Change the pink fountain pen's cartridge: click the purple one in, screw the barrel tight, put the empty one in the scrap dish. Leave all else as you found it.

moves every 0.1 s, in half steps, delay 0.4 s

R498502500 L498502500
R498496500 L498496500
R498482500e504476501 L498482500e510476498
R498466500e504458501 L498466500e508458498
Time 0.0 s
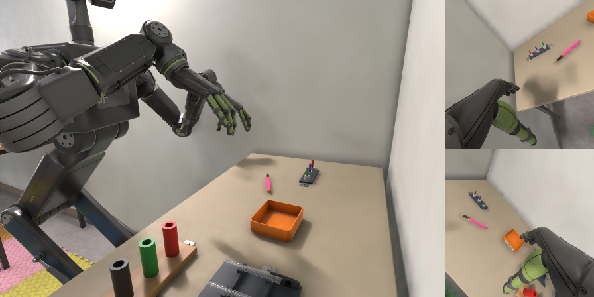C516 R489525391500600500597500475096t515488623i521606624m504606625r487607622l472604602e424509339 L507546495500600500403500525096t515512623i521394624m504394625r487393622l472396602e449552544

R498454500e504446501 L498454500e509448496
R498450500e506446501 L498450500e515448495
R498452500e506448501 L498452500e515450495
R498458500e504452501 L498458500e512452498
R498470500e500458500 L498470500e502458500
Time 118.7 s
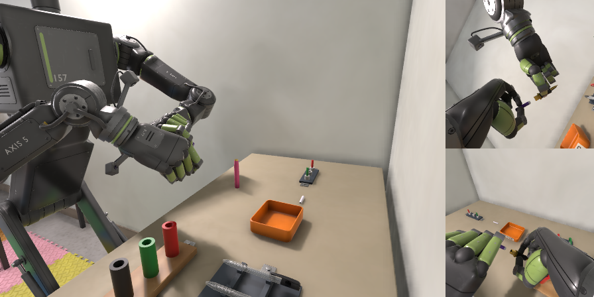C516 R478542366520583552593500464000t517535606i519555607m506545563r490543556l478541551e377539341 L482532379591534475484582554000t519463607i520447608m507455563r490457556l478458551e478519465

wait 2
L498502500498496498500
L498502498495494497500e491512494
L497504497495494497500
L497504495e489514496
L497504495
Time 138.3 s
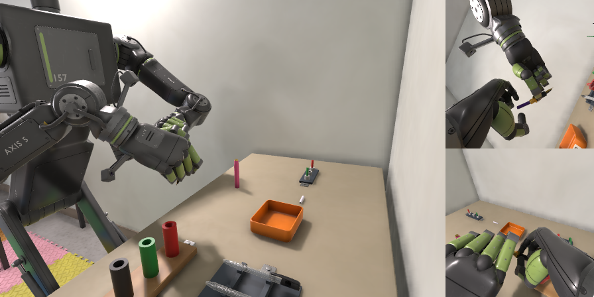C516 R477542366520583552593500464000t514537606i519556608m506545563r490543556l478541551e377539341 L482534376592533477485581557017t516476606i517430607m506456574r490460566l478461560e474524465

R497492505514494507500t503515490i504483488 L497490503506512480500
R497490505516494507500 L497488503508516480500e525468513
R497490505516492507500 L497486505508518480500e528464515
R497488503518492508500 L497484503508518478500e528462517
R497488503518492508500 L497486503508520478500e527462519
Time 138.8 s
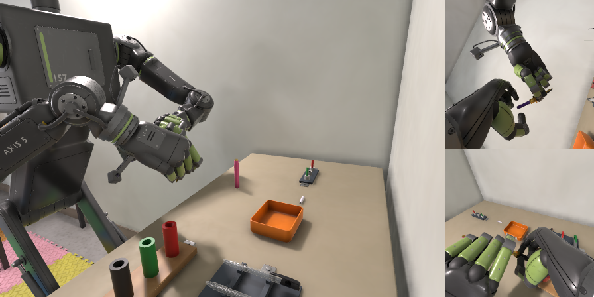C516 R477540367515578560594507468000t514537606i519556608m506545563r490543556l478541551e378538340 L481531376593523471499580560017t516476606i517430607m506456574r490460566l478461560e476522467

R497488505518490508500 L497484503508520478500e527458521
R497488505520490506500 L497484503510522478500
R497486505520490506500 L497484503510524478500
R497488505520488508500 L497484503510524478500
R497488505520488508500 L496482501510524478500
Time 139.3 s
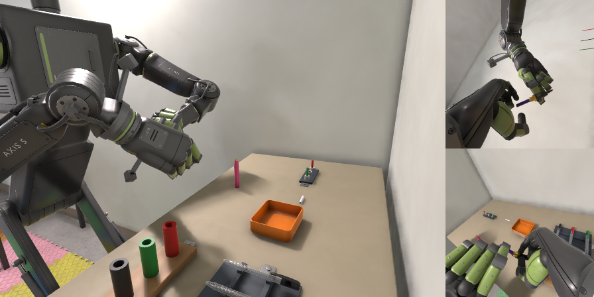C516 R476536368503567574595520478000t512536605i519555608m506545563r490543556l478541551e382536338 L480526376589506455528571564017t516476606i517430607m506456574r490460566l478461560e484512472

R497488503520488506500 L498482500512526479500
R495488503519488504500 L498484500512526479500e521436522
R495488505517488504500 L496484501510526481500e516440517
R497490505517488504500 L496484501511526483500
R497490505517488504500 L498484500511524483500e510452527
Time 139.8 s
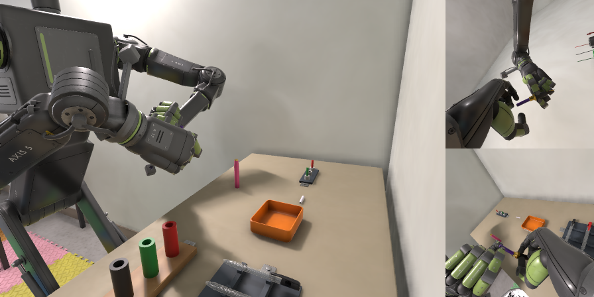C516 R475532370491552585596529493000t512536605i519555608m506545563r490543556l478541551e387535339 L479520375577494436555556561017t516476606i517430607m506456574r490460566l478461560e489500478

R497490503517488504500 L498486500509524486500e506462529
R497490503517488503500 L498486498510524488500e505462523
R497490503515488503500 L498486498510522488500
R497492503513490501500 L498490498510520488500e503464516
R497492503513490501500 L498490500508518490500e501472516
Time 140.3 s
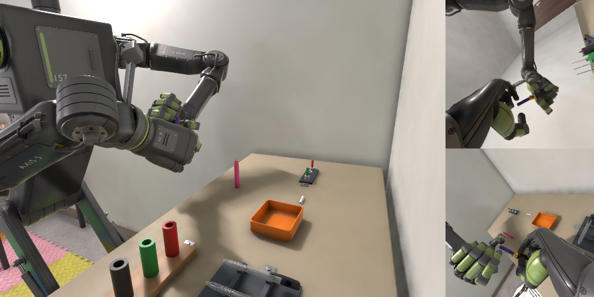C516 R474528371480538591594532507000t512536605i519555608m506545563r490543556l478541551e390533339 L478516374561490421575541552017t516476606i517430607m506456574r490460566l478461560e492490483

R497494505511490502500 L498490500509516492500e502466508
R498496502508492500500 L498492498507514492500e502466500
R498498500 L498496498503510495500e502476498
R498500500502500500500
hold
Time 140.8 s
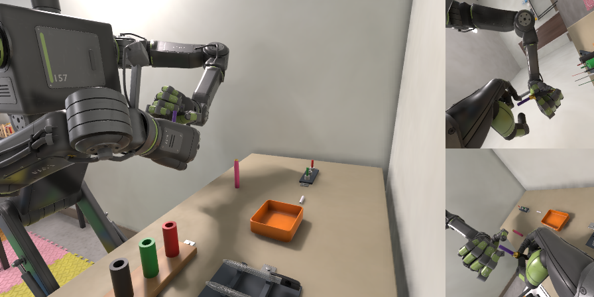C516 R473525372469524592592532522000t512536605i519555608m506545563r490543556l478541551e395532341 L477512373542493410588528539017t516476606i517430607m506456574r490460566l478461560e493480487

hold
L496504499503498495500t501498500i500501500
L491506496506498489500t501495499i500505499r500500499l501500499
L488506492507496484500t501497500i500503500r500499500l501500500
L486508491508496482500t501494498i501506498m500500499r500500499l500500499
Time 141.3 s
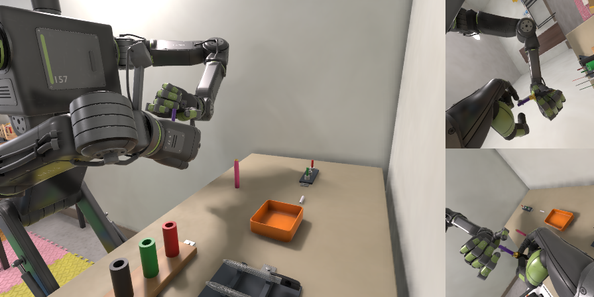C516 R473524372468522592592532524000t512536605i519555608m506545563r490543556l478541551e396532341 L477511373538493408590526535017t516476606i517430607m506456574r490460566l478461560e493478487

L488508490509496484500t500501501i500500501m500500501r500500501l500500501
L491504494507496486500t500497499i501505499m500500499r500500499l500500499
L493502497t500503501i500498501m500500501r500500501l500500501
hold
Li499497501
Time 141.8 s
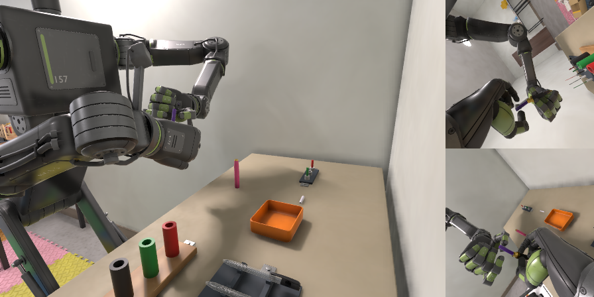C516 R473524372468522592592532524000t512536605i519555608m506545563r490543556l478541551e396532341 L475513371540494409591513539010t518470605i518435606m506456573r490460566l479461559e493478486

hold
Lt500496500i500505500
Lr500500499
Lt500496500
Lt500497500i501505500
Li501505500
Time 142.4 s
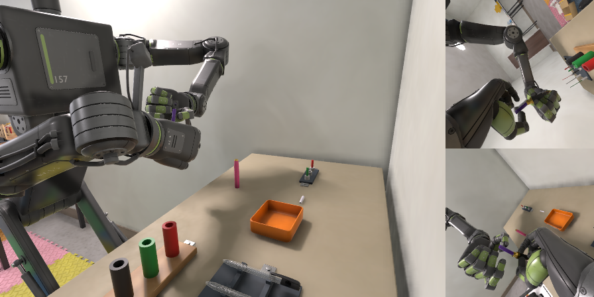C516 R473525372468522592592532524000t511536605i519555608m506545563r490543556l478541551e396532341 L474513370541495409591508541013t518473606i517434608m506456574r490460567l478461560e493477486

Lt500498500
Lt500498500i500505500
Lt500497500i500505500
Lt500497500i500505500
Lt500497500i501504500
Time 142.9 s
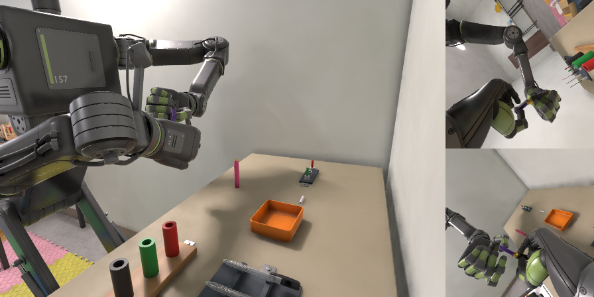C516 R473524372468522592592532524000t511536605i519555608m506545563r490543556l478541551e396532341 L474513370541495409591508541003t518467606i519442608m506456574r490460566l478461560e493477486

Lt500499500
Lt500499498i500502498l501500499
Lt500496497i500504497m500500497r500500497l501500497
Lt501495497i501505497
Lt501494497m500500497r500500497l501500497
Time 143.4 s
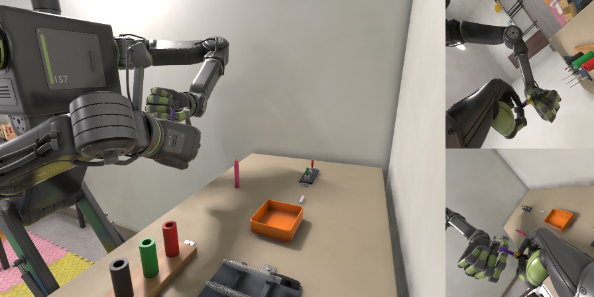C516 R473525372468522592592532524000t511536605i519555608m506545563r490543556l478541551e396532341 L474513370541495409591508541000t518464607i519447609m506457574r490460566l478461560e493477486

Lm500500497r500500497l501499497
Lm500500497
Lm500500497r500500497l500500498
Lm500500497r500500497l500500498
hold
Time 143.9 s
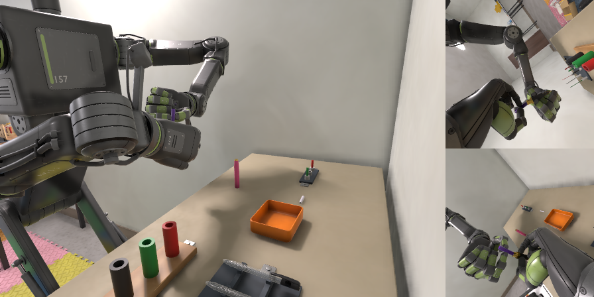C516 R473525372468522592592532524000t511536605i519555608m506545563r490543556l478541551e396532341 L474513370541495409591508541000t518465606i519447608m506456571r490460563l479461557e493477486

L496502501m500500497r500499498l500499498
L494502501
L493502504m500500497r500499498
hold
L496502501m500499498r499499499l500499499
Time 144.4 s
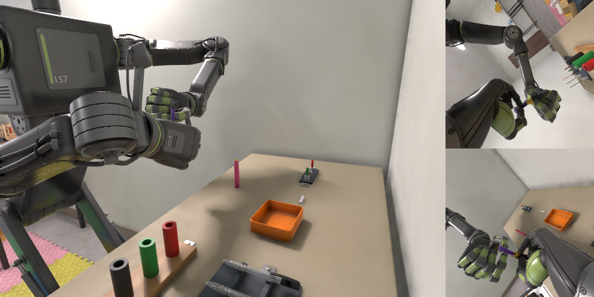C516 R473525372468522592592532524000t511536605i519555608m506545563r490543556l478541551e396532341 L474513370541495409591508541000t518465606i520447608m506456566r490460559l479460553e493477486

hold
hold
Lr500498499
hold
Rt506515492i503485489 L496504501
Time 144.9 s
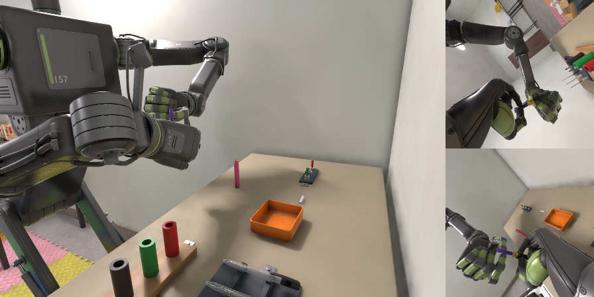C516 R473525372468522592592532524000t511537605i519555608m506545563r490543556l478541551e396532341 L473513371541495409591508541000t517464606i520447608m506456563r490459557l478459552e493478486

hold
L496506501
hold
L498506500
L500508500
Rt507516491 L500508500
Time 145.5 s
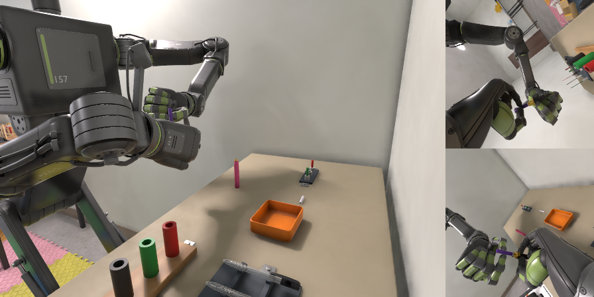C516 R473525372468522592592532524000t511537605i520555608m506545563r490543556l478541551e396532341 L473513370541495409591508541000t517464606i520447608m506455562r490457556l478459551e493478486

L498508500
hold
hold
hold
L502502498t503488495i502511493m500500502r500501501l500500501
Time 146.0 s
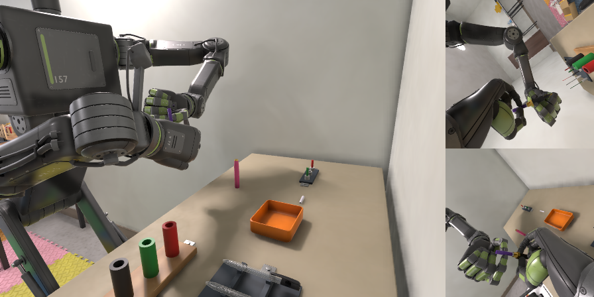C516 R473525372468522592592532524000t511537605i520555608m506545563r490543556l478541551e396532341 L473514370541495409591508541000t517464606i520447608m506455562r490457556l478459551e493478486

L502500498t504480488i504519486r500501502
Lt505475483i506523481r500500501
L500500500t505475482i506523480l501500500
Lt505474481m500500499r500499499
Li506523479l500500499
